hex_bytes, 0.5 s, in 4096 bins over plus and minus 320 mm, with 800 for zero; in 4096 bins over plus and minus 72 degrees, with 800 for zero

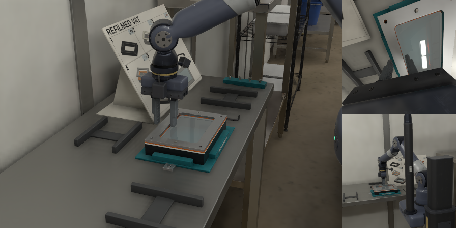R -19 466 1017, 0 100 0, 93 0 -36, 35. Base. Camera 1382, 0 40 91, 100 1 0

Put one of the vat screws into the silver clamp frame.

9DE85A6F4800800800AD6800800800
